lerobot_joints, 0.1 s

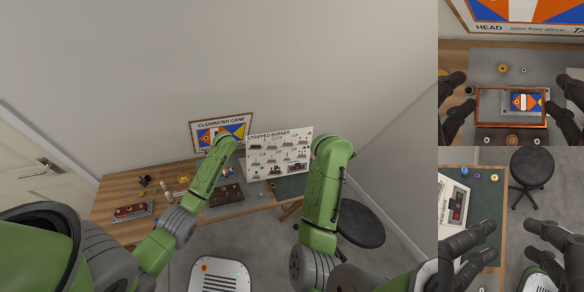R joints 12 -36 96 63 108 129 -92, 465 -385 301, 20 -47 -86, -92 -40 1, 28, tips 18 -23 147, 18 22 146, -18 23 146, -18 -23 146. L joints -22 -8 66 54 14 -107 163, 605 80 208, 47 18 -86, 36 -93 0, 100, tips 18 58 147, 18 -58 147, -18 -49 148, -18 49 148. Torso joints 836. Base. Camera 111 9 831, 66 8 -75, 13 -99 0
{"right_j1.pos": 11.8, "right_j2.pos": -36.4, "right_j3.pos": 96.3, "right_j4.pos": 63.0, "right_j5.pos": 108.3, "right_j6.pos": 129.1, "right_j7.pos": -92.1, "right_grip.pos": 22, "right_thumb_x.pos": 18.4, "right_thumb_y.pos": -22.5, "right_thumb_z.pos": 146.8, "right_index_x.pos": 18.4, "right_index_y.pos": 21.5, "right_index_z.pos": 146.2, "right_middle_x.pos": -18.4, "right_middle_y.pos": 23.1, "right_middle_z.pos": 146.5, "right_ring_x.pos": -18.4, "right_ring_y.pos": -23.2, "right_ring_z.pos": 146.2, "left_j1.pos": -21.9, "left_j2.pos": -8.1, "left_j3.pos": 65.9, "left_j4.pos": 53.8, "left_j5.pos": 13.9, "left_j6.pos": -107.0, "left_j7.pos": 163.4, "left_grip.pos": 79, "left_thumb_x.pos": 18.3, "left_thumb_y.pos": 57.8, "left_thumb_z.pos": 147.0, "left_index_x.pos": 18.4, "left_index_y.pos": -58.2, "left_index_z.pos": 146.9, "left_middle_x.pos": -18.4, "left_middle_y.pos": -49.1, "left_middle_z.pos": 147.8, "left_ring_x.pos": -18.4, "left_ring_y.pos": 49.0, "left_ring_z.pos": 147.7, "t1.pos": 835.8, "forward.pos": 0.0, "left.pos": 0.0, "turn_left.pos": 0.0}

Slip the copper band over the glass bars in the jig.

{"right_j1.pos": 11.8, "right_j2.pos": -36.5, "right_j3.pos": 96.4, "right_j4.pos": 63.0, "right_j5.pos": 108.3, "right_j6.pos": 129.2, "right_j7.pos": -92.1, "right_grip.pos": 23, "right_thumb_x.pos": 18.4, "right_thumb_y.pos": -23.4, "right_thumb_z.pos": 146.7, "right_index_x.pos": 18.4, "right_index_y.pos": 21.7, "right_index_z.pos": 146.3, "right_middle_x.pos": -18.4, "right_middle_y.pos": 23.1, "right_middle_z.pos": 146.5, "right_ring_x.pos": -18.4, "right_ring_y.pos": -23.1, "right_ring_z.pos": 146.2, "left_j1.pos": -25.4, "left_j2.pos": -2.9, "left_j3.pos": 59.3, "left_j4.pos": 48.8, "left_j5.pos": 9.6, "left_j6.pos": -100.0, "left_j7.pos": 165.4, "left_grip.pos": 80, "left_thumb_x.pos": 18.3, "left_thumb_y.pos": 57.3, "left_thumb_z.pos": 146.9, "left_index_x.pos": 18.4, "left_index_y.pos": -58.5, "left_index_z.pos": 146.8, "left_middle_x.pos": -18.4, "left_middle_y.pos": -33.8, "left_middle_z.pos": 147.7, "left_ring_x.pos": -18.4, "left_ring_y.pos": 33.7, "left_ring_z.pos": 147.5, "t1.pos": 835.8, "forward.pos": 0.0, "left.pos": 0.2, "turn_left.pos": 0.0}
